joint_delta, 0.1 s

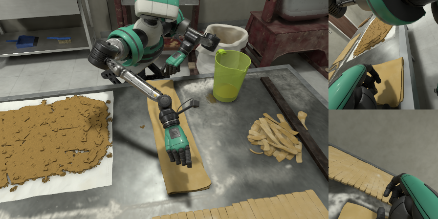R joints -15 125 16 78 58 -35 94, 717 -576 101, 45 -15 -88, 59 -69 42, 13, tips 17 27 107, 17 66 108, 7 43 74, -10 40 66, -22 39 59. L joints 87 17 -60 118 90 -76 -16, 346 -128 52, -2 -13 -99, 33 94 -13, 29, tips 15 -16 107, 16 -78 108, 6 -43 74, -10 -40 66, -21 -39 59. Torso joints 86. Camera 901 -980 783, -41 59 -70, 82 57 -1

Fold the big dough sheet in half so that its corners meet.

R499500500499501500499501t500500500i500500500m499501500r500500500l500500500 L491517490521463515558501t500500500i500500500m500500500r500500500l500500500
